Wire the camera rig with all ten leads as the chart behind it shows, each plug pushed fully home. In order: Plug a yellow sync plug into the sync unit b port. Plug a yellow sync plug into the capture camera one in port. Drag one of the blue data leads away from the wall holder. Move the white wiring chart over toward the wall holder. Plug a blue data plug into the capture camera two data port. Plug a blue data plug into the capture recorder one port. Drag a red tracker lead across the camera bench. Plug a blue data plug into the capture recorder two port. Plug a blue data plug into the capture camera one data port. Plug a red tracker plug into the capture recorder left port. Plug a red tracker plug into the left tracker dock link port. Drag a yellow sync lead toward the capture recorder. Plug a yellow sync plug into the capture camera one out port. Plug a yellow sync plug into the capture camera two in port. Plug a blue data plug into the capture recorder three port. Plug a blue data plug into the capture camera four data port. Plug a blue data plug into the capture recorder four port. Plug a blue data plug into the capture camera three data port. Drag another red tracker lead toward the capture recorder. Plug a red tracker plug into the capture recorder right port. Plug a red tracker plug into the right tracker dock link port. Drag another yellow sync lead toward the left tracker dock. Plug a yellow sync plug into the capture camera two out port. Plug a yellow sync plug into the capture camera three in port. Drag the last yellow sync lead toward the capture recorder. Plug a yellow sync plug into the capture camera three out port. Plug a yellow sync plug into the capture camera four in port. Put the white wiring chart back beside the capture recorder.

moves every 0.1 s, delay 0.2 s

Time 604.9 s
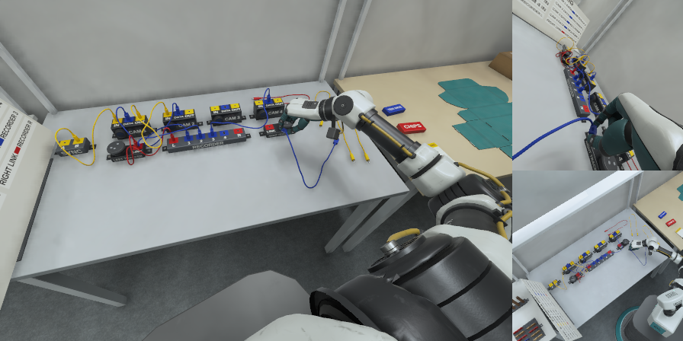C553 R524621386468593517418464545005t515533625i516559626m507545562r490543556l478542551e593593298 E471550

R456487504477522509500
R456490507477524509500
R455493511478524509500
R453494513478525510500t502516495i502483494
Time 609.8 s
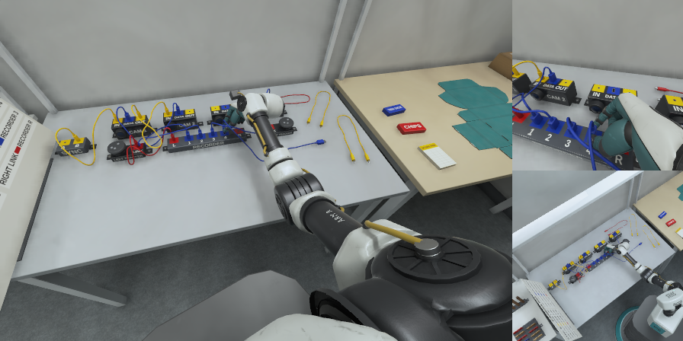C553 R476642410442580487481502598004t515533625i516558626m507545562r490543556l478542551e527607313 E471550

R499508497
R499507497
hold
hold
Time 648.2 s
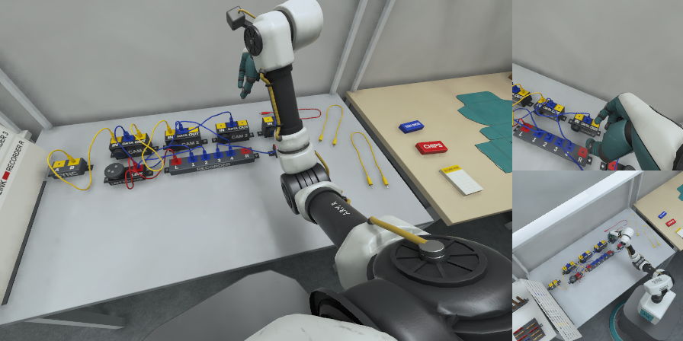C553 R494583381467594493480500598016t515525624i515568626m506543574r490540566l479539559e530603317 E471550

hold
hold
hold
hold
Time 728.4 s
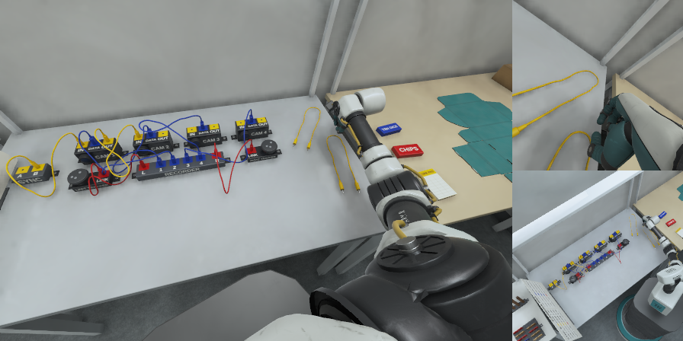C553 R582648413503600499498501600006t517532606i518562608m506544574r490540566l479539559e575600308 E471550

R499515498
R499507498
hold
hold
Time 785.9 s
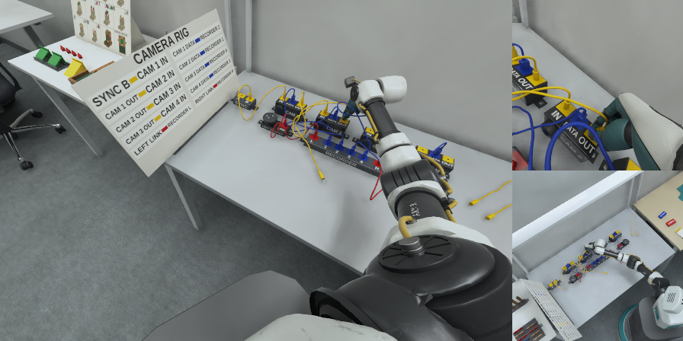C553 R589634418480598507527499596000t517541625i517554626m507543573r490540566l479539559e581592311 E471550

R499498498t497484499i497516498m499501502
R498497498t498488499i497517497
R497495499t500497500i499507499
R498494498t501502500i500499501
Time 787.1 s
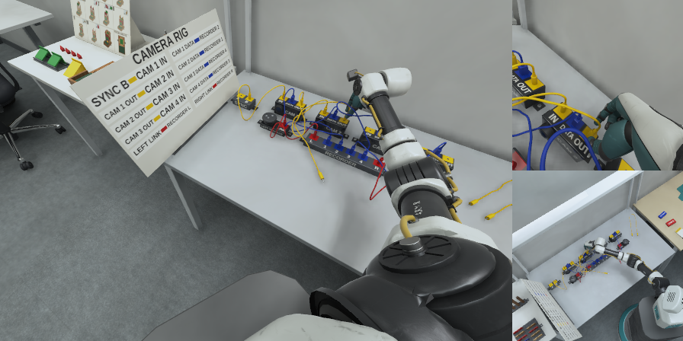C553 R589629417480598506527500596012t515528624i515566626m506544575r490540566l479539560e582591311 E471550

hold
R501499499t500504501i500494500
R502500500
Rt500504500i501494500
Rt500506500i501494500
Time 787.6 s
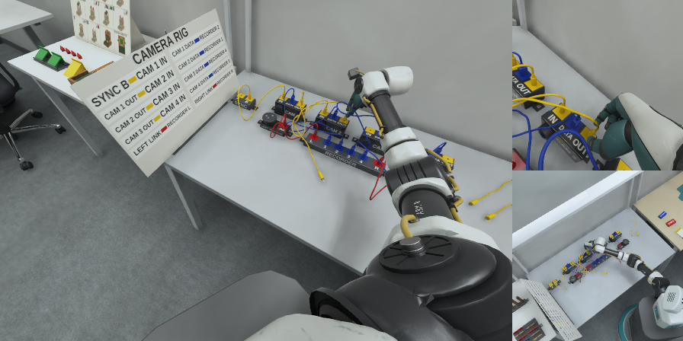C553 R590629418480598506527500596007t515531625i515561626m506544575r490540566l479539560e582590311 E471550

Rt500506500i501494500
Rt500505500i501494500
Rt500506499i501494499
R500498498t500505498i501494498m501500499
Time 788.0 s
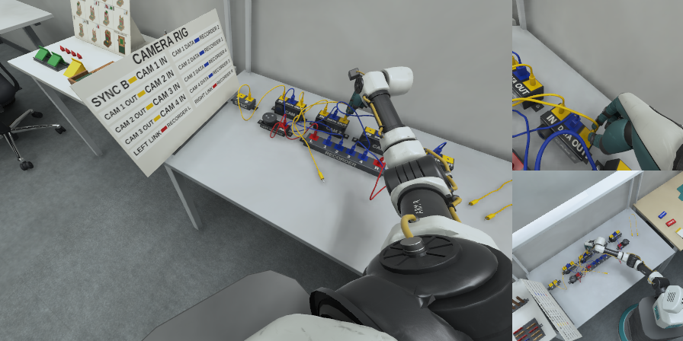C553 R590629418480598506527500596000t515536625i516556626m506544575r490540566l479539560e581590311 E471550

R499502497t501514496i502486495m501500497r500500498l500500498
R498506496t502520492i503480491r500500497
R498509496t502521492i503479491m500500497l501500497
R498513496m500500497r500500497
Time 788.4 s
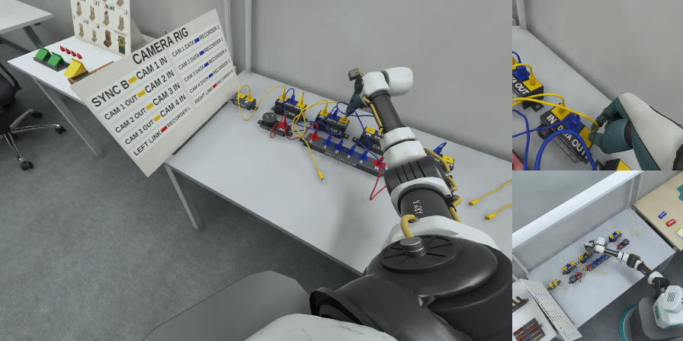C553 R590629418480598506527499596000t515538625i517554626m507544572r490540564l478539558e582590311 E471550

R501515496m500500497r500500497l501501498
R501518496t502516494m500500497l501501498
Rt502514495i501487494m500500497r500500497l500500498
R503507499t502515494i501487494m500500497l500500498
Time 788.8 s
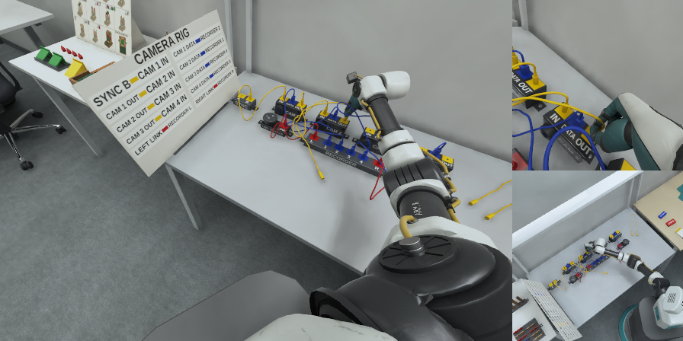C553 R589632418480598507527499596000t515542623i519549625m507544569r490540561l479540556e582591312 E471550

Rt503517493i501486493m500500497r500501497l500500498
Rm500500497l500501498
R504500497r500501498l500501498
Rm500501498r500501499
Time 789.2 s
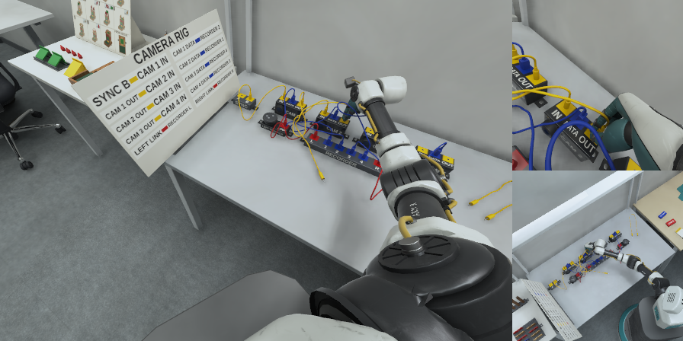C553 R589635417480598506527500596000t514540624i520548624m507544564r490541558l478541553e581592311 E471550

Rr500501499l500501499
R501498499t503515494i500488494m500501500r500501500
R498496499t502504498i498499498m500499505r500499502l500500502
R497495499t502492500i498513501m500499509r500499507l501498506
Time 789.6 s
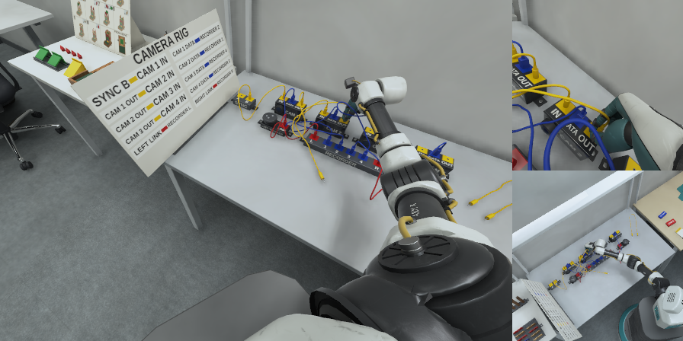C553 R589635417480598506527500596000t513540624i520547624m507545563r490542557l478542551e581592310 E471550

R498494499t503487501i498519502m500501508r500499505l501497507
R498493499t502489501i497520502m499500508
R499492500i497515501m499499506r500500502
R499489500i499504500m500500502l500500502
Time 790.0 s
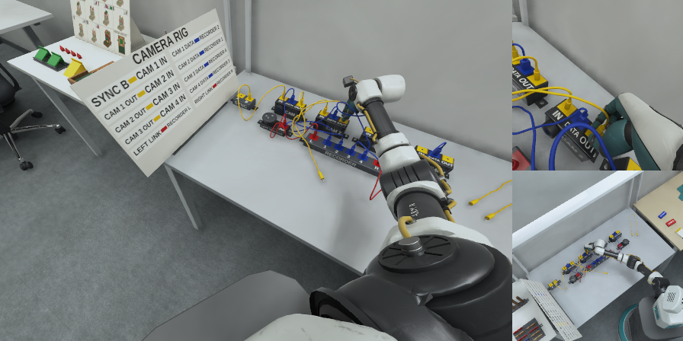C553 R587634418480598506527500596011t515529624i516564625m506545572r490540562l479539558e580593311 E471550

R500486500i500498500m501500500r500500502
R501485499m500500499r500500502
R503487498r500500502
R504491497
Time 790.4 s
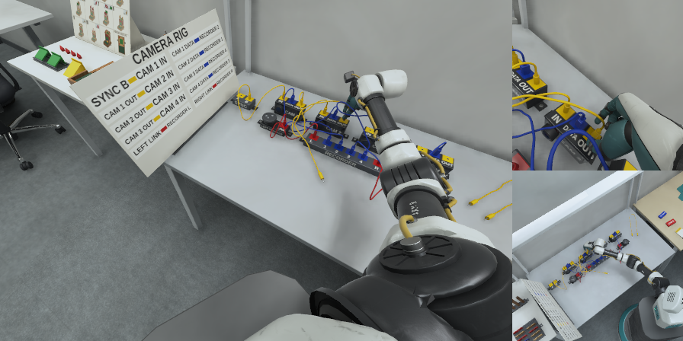C553 R588630418480598506527500596014t515527624i515568625m507544575r490540565l478539560e580591311 E471550

R504494497i500499500
R503497496
hold
hold
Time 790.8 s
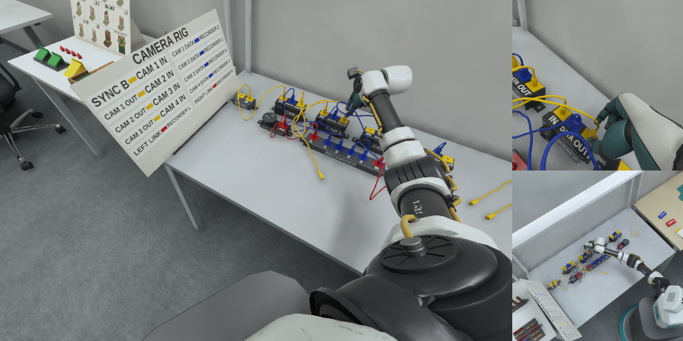C553 R589628418480598506527500596013t515527624i515567626m506544574r490540566l478539560e582590311 E471550

hold
R500499500t500505500i500495500
R500500500
R499499500t500505500i500494500
Rt500504500i501494500
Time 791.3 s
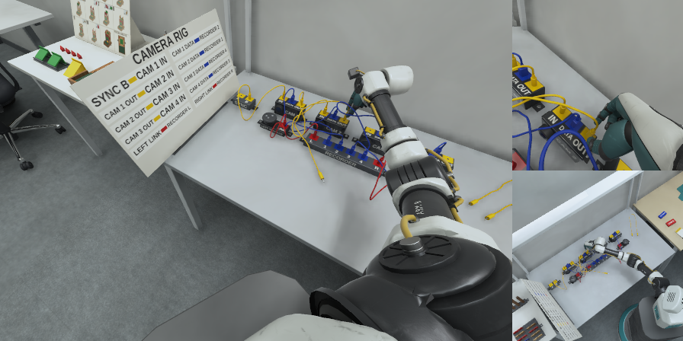C553 R589628418480598506527500596009t515530624i515564626m506544574r490540566l478539560e581590311 E471550

Rt500504500i501494500
R500498498t500504500i501494500
Rt500505500i501494500
Rt500505500i501494499
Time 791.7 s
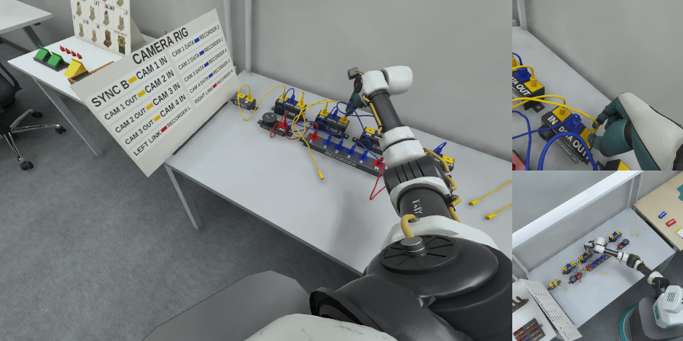C553 R589628418480598506527500596000t515535624i516557626m506544574r490540566l478539560e581590311 E471550

Rt500504499
Rt501512496i502487495m500500498r500500498l501500498
Rt502519493i503480492m500500497r500500497l501500497
Rt502521492i504478491m500500497r500500497
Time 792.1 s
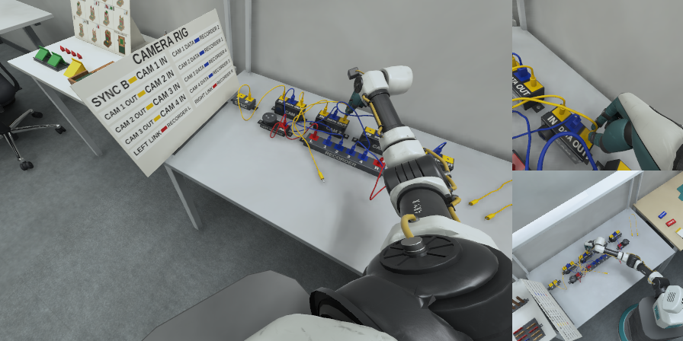C553 R589628418480598506527500596000t515537625i517554626m506544574r490540566l479539559e581590311 E471550

Ri503479491m500500497r500500497l501500497
Rt501518494i503482493m500500497r500500497
Rt501512496i502488496m500500497r500500497l501500498
Rt501510497i501490496m500500497r500500497l500500498
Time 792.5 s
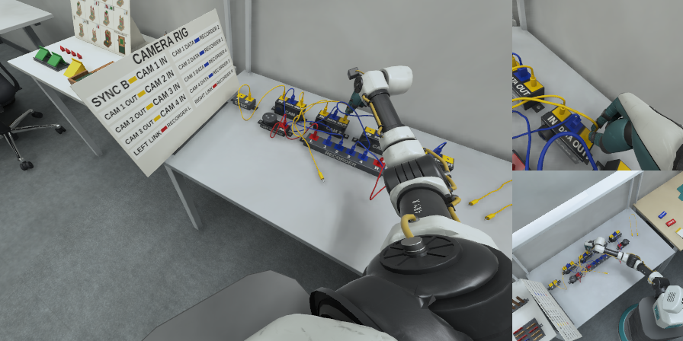C553 R589628418480598506527500596000t515538625i517552626m506544570r490540561l479539556e581590312 E471550

Ri500489496m500500497l500500498
Rt502513496i502488496m500500497r500501497l500501498
Ri502489496m500500497l500501498
Rt502514496i502488496
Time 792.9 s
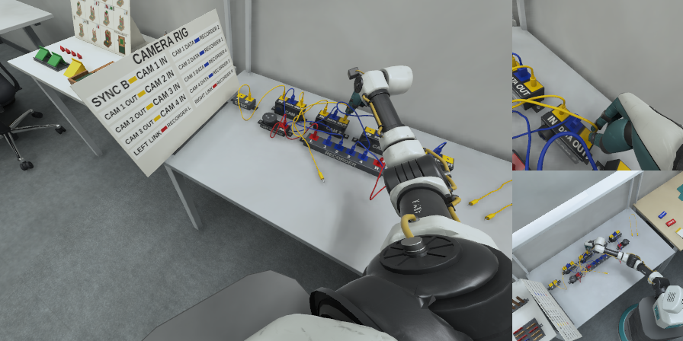C553 R589628418480598506527500596000t514536625i517551625m506544566r491540559l479539553e581590312 E471550

Rt501512497i500491497r499500500l500500501
Rt501505498i500499499m500500504r499500503l501499503
Rt501498499i499508500m500501508r500499504l500499503
Rt501495499i498510500m500501508r500500507l500499506
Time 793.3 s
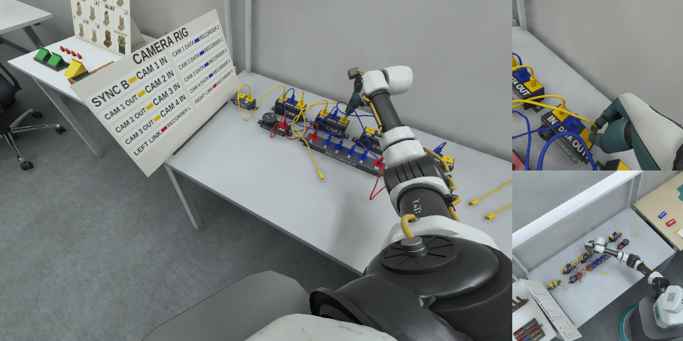C553 R589628418480598506527500596000t514536625i517552626m506544565r490541558l479540553e581590312 E471550

Ri498510498m500500506
Ri499506499m500500502l500501503
Ri500502500m500499501r500500502l500500501
hold
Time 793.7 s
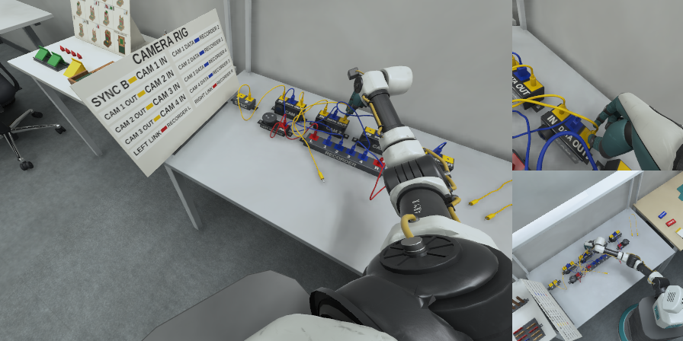C553 R589629418480598506527500596006t515532624i515562625m506544574r490541565l478539559e581590311 E471550

hold
hold
R500497498
R501497498
hold
R501498498
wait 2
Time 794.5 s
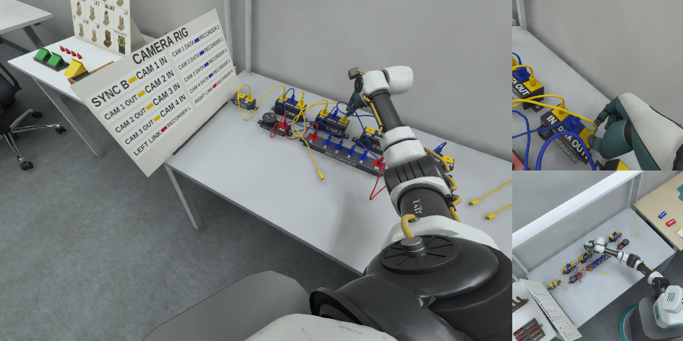C553 R590628418480598506527500596006t515531624i516562625m506544574r490540566l478539560e581590311 E471550

Rt500501500
R499498498t500505500i500496500
hold
Rt500504500i500496500
Rt500504500i500496500
Rt500504500i500496500
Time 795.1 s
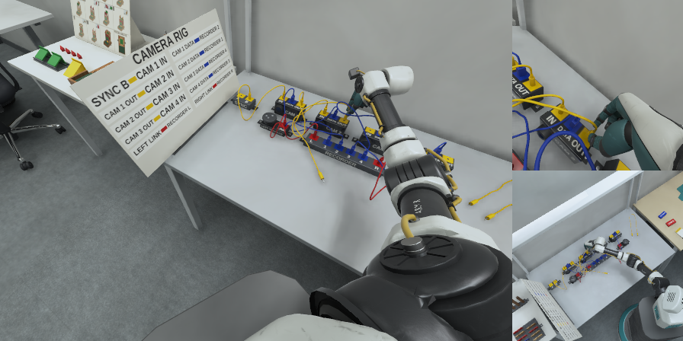C553 R590628418480598506527500596001t515535624i516559625m506543574r490540566l478539560e581590311 E471550

Rt500504500i500496500
Rt501504499i501496499
Rt501512496i502488496m500500498r500500498l501501498
Rt502519493i504481492m500500497r500500497
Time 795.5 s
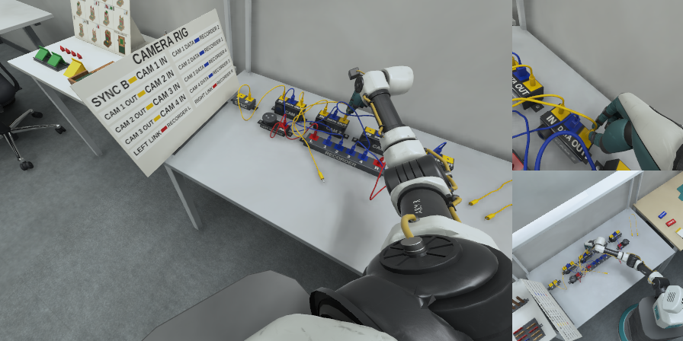C553 R590628418480598506527500596000t515538625i516556626m506543574r490540566l478539560e581590311 E471550

Rt502519493i504480492m500500497r500500497l501501497
Rm500500497r500500497
Rm500500497r500500497l500500498
Rt506518493m500500497r500500497l500500498
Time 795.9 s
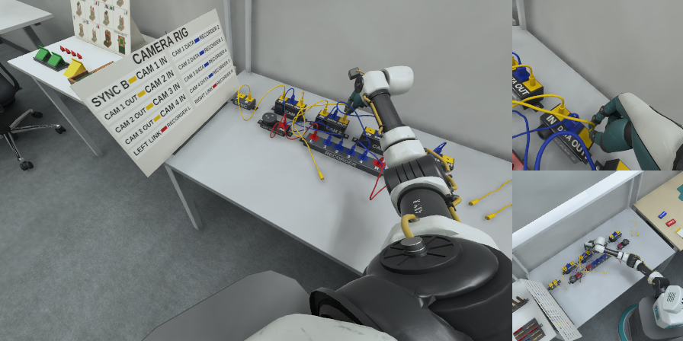C553 R590628418480598506527500596000t512540624i517554626m506543571r490540563l479540557e581590311 E471550

Rm500500497r500500497l500500498
hold
Rm500500497r500501497l500501498
hold
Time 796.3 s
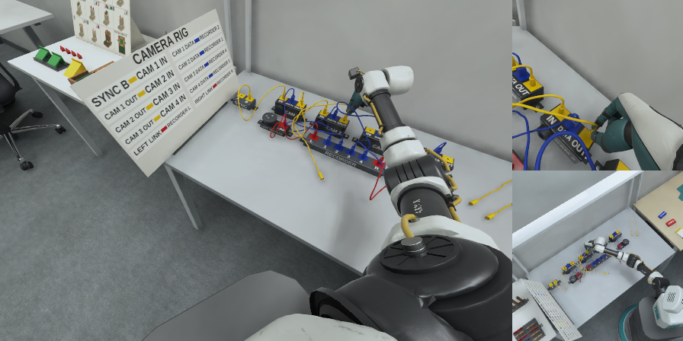C553 R590628418480598506527500596000t511540624i516554626m506544567r490540559l479540554e581590312 E471550

hold
Rm500501498l500500499
Rt505511496i502488495m500500501r500500502l500500501
Rt504500499i500499498m500499505r500499504
Rt504493501i499506500m500499509r500499507l500499505
Rt504492501i499507500l500499503
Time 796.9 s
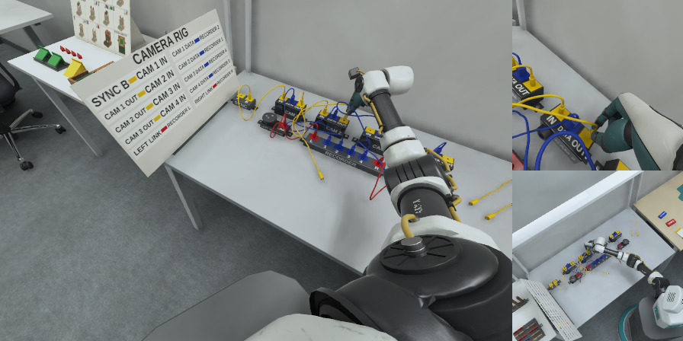C553 R590628418480598506527500596000t511540624i516554626m506544565r490541558l478541553e581590312 E471550

Rt502493501i499507501m500500505r500500504
Rt500497500i499503500l500500502
Ri500501500m500500501r500500502
Rt500501500
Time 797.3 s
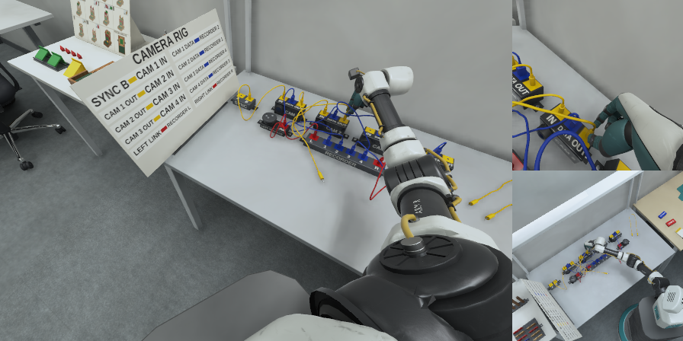C553 R590629418480598506527500596006t515531625i515562626m506543574r490540565l478540556e581590311 E471550

Rl501499502
R499497498
R499498498
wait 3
Rt500506500i501495500
R499498498
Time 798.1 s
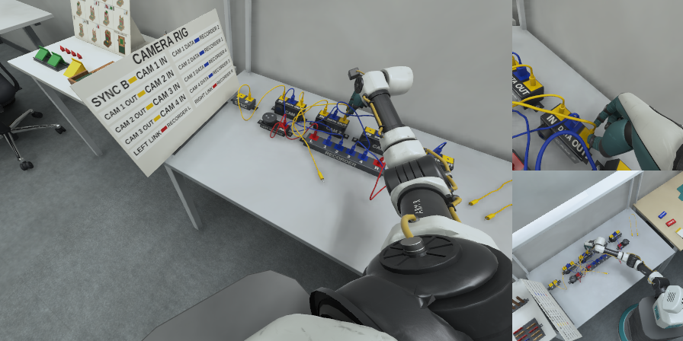C553 R590629418480598506527500596005t515532625i516562625m506543574r490540566l479539559e581590311 E471550

Rt500506500i500495500
Rt500506499i500495500
Rt500501499i500495500
Rt500505498i501496498r500500499
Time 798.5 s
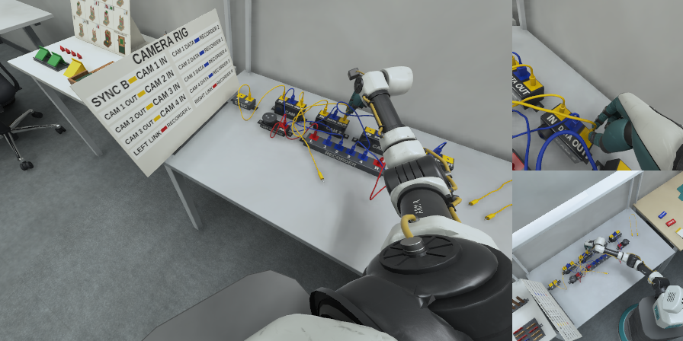C553 R590629418480598506527500596000t515538625i516557626m506543574r490540566l479539559e581590311 E471550

Rt501512497i502490496m500500497r500500497l500501498
Rt501516495i502487495l501500497
Rm500500497r500500497l501500497
Rm500500497r500500497l501500497
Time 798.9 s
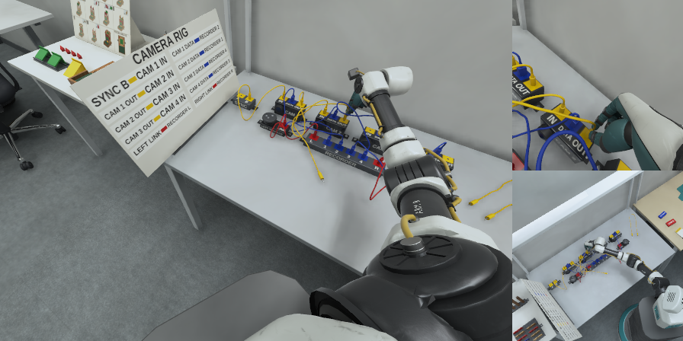C553 R590629418480598506527500596000t515540625i516556626m506543572r491540564l479539558e581590311 E471550

Rt501512496i502488496m500500497r500500497
Rt501508498i501492498m500500497r500500497l500500498
R499499499t501507498i501493498m500500497l500501498
R499501498r499501498
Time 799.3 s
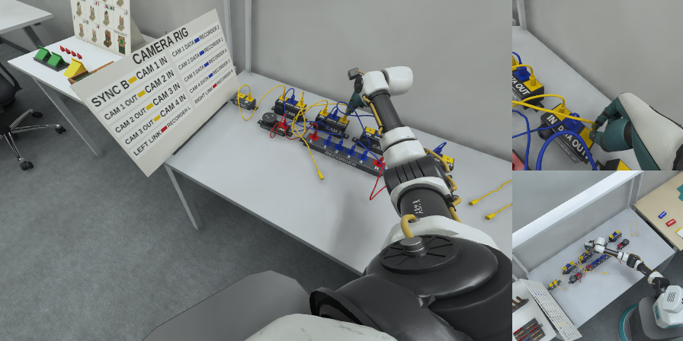C553 R590629418480598506527500596000t515540625i516555626m506543569r491540561l479539555e581590311 E471550

R499503498t501508498m500501498l500501499
R499504497t501510497i502491497r499502499
R500505497t501511497i502490497
Rt501512496i502489496m500500498r500501499l500501499
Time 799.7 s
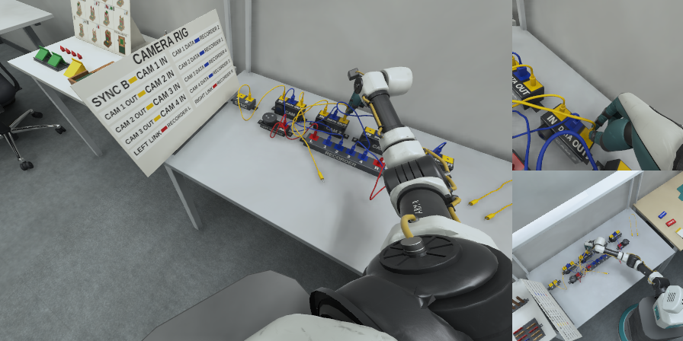C553 R590629418480598506527499596000t515540625i516555626m506544566r490541559l479541553e581590312 E471550

Rt501513496i502487496r500501498
R499504498t501514495i502486495m500501498l500501499
Rl500500499
Rt501514495i502485494r500501499l500500499
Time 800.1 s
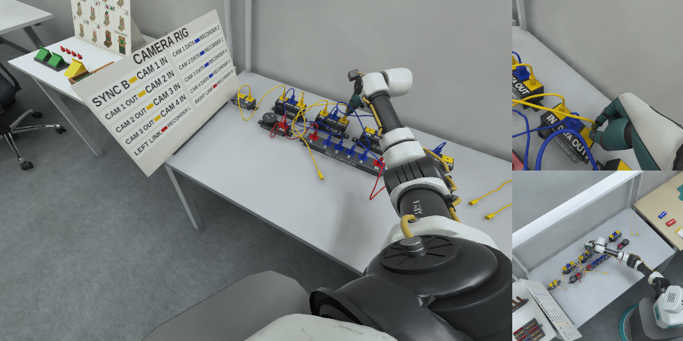C553 R590629418480598507527499596000t515541625i517555626m506545564r490542557l478542552e581590312 E471550

R497500498t502509497i501490496m500499501r500501500l501500500
R497497499t502498500i499501499m500499505r500499502l500499501
R497495499t502488501i498510500m500499508r500498507l500499505
R497495499t503486501i499512500m500499505r500498508l501498507
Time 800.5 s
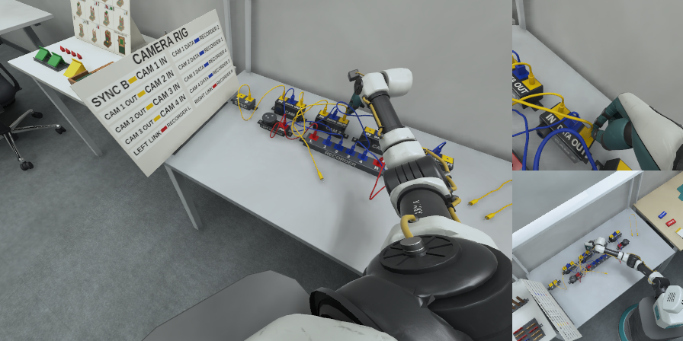C553 R590629418480598506527500596000t512544623i517553625m506544565r490542557l478541552e581590311 E471550

R497495499t503485501m500500502
R497496499m500500502r500499503l501499503
Rt500498500r500500502
Rm500500502r500500501l500500501
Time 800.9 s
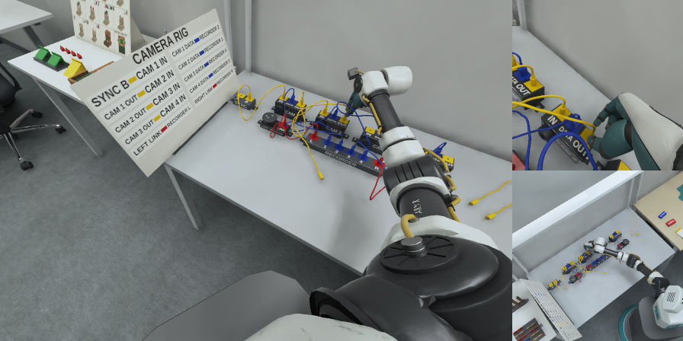C553 R589628418480598506527500596011t515528624i516564625m507544571r490540565l479539558e581590312 E471550

Rt500502500m500500502
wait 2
R500499497t500505500i500496500
R500500496
Rt500505500i500496500
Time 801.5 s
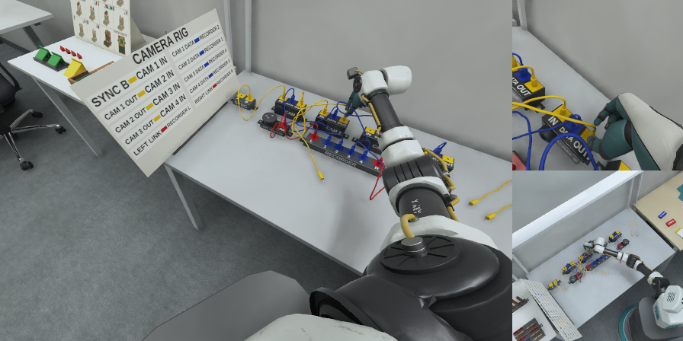C553 R589628418480598506527500596010t515530624i516565625m507544574r490540566l479539559e581590312 E471550

Rt500504500i500496500
Rt499504500i500496500
Rt500504500i501496500
Rt500505500i501496500
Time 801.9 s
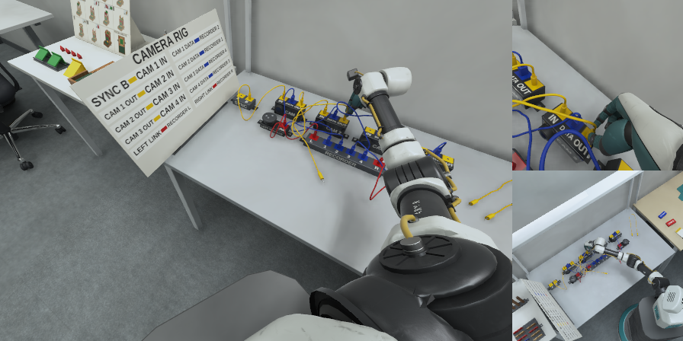C553 R589629418480598506527500596000t515536625i516558625m507544574r490540566l479539559e581590311 E471550

R499498498t500500499i500496500
R499500498t500504499i500497499
R499503497t501509497i501492497m500500498r500500498l500500498
R500505497t502515495i502488495m500500497r500500497
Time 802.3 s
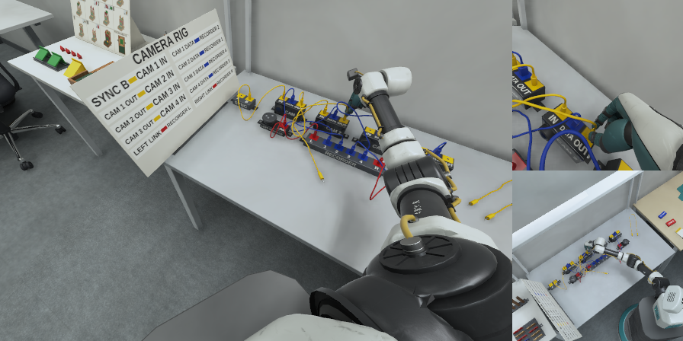C553 R589629418480598506527500596000t515537624i516556626m507544574r490540566l479539559e581590311 E471550

R501506497t501515495i502487495m500500497r500500497l501500497
R501506497m500500497r500500497
R500506497m500500497r500500497l501501498
Rm500500497r500500497l500500498
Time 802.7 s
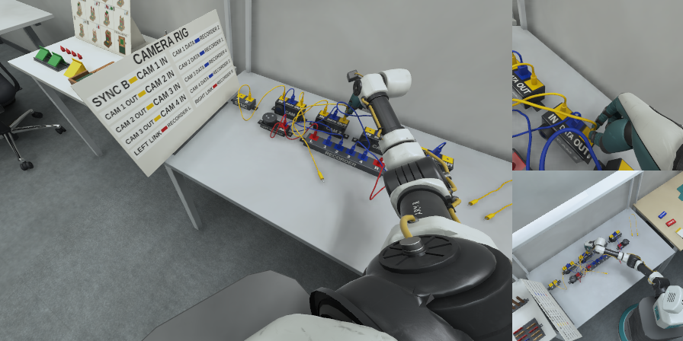C553 R590630418480598507527499596000t515539624i516555625m507544570r490540563l479539556e582591311 E471550

hold
Rm500500497r500500497l500500498
R499507497t501515494i502486494m500500497l500501498
R499510497
R500513497t501516494m500500497r500501498l500501498
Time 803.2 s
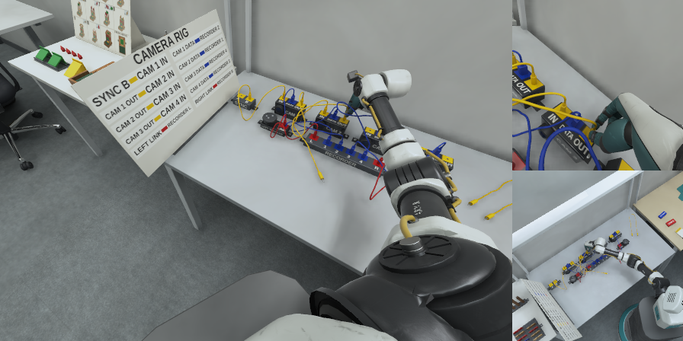C553 R590630418480598507527499596000t515539624i516555625m507544566r490540559l479540553e582591311 E471550

R500516496
R499516496t501510497i502491497m500501499r500502499l500501499
R498512497t500508498i501492498m500500501r499502500l500500501
Rt500507498i501494498m500500503r499501502l500500502
